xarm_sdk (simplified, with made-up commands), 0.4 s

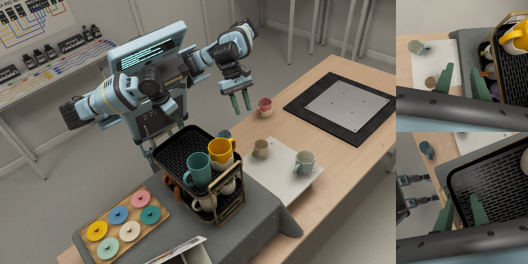R 466 -43 533, 0 26 -97, 100 2 1, 31. L 569 175 524, 50 -9 -86, -18 -98 0, 32. Base. Camera 1245 -292 1237, -67 27 -69, 51 84 -16
right.set_servo_cartesian([466.1, -43.1, 533.5, 179.5, -14.9, 91.3])
right.set_gripper_position(243)
left.set_servo_cartesian([568.8, 175.2, 523.7, 179.8, -30.6, -10.2])
left.set_gripper_position(248)
base.move(0.0, 0.0, 0.0)

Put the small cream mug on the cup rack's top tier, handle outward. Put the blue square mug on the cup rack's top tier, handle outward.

right.set_servo_cartesian([466.3, -43.2, 533.4, 179.5, -14.8, 91.3])
left.set_servo_cartesian([568.8, 175.1, 523.6, 179.8, -30.6, -10.2])
base.move(-44.4, 67.9, -4.4)
